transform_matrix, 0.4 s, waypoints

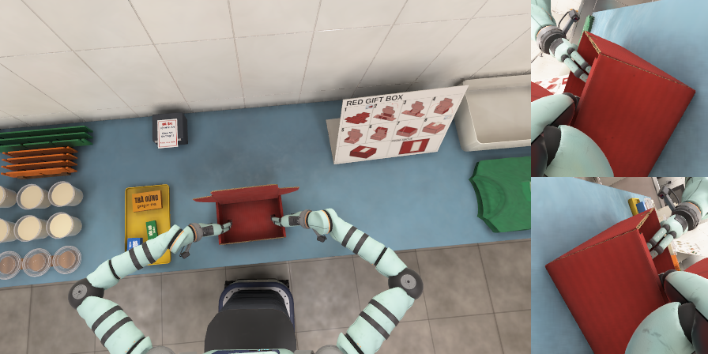R 529 -127 830, 32 20 -92, -15 97 16, 57, tips 13 5 104, 18 75 105, 3 74 106. L 505 112 828, 36 -14 -92, -3 99 -16, 57, tips 13 -5 105, 18 -75 105, 3 -74 105. Base. Camera 429 -63 1990, 21 0 -98, -2 -100 0
right matrix: -0.934 -0.154 0.322 0.529 -0.091 0.975 0.204 -0.127 -0.345 0.161 -0.925 0.830; gripper: 0.057; thumb: 0.013 0.005 0.104; index: 0.018 0.075 0.105; middle: 0.003 0.074 0.106
left matrix: -0.933 -0.035 0.359 0.505 -0.090 0.986 -0.139 0.112 -0.349 -0.162 -0.923 0.828; gripper: 0.057; thumb: 0.013 -0.005 0.105; index: 0.018 -0.075 0.105; middle: 0.003 -0.074 0.105
base: 0.000 0.000 0.000

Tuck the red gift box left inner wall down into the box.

right matrix: -0.934 -0.154 0.321 0.529 -0.090 0.975 0.205 -0.125 -0.345 0.162 -0.925 0.832
left matrix: -0.933 -0.035 0.358 0.507 -0.090 0.986 -0.139 0.114 -0.349 -0.162 -0.923 0.830; index: 0.018 -0.074 0.105
base: -0.001 0.000 0.000
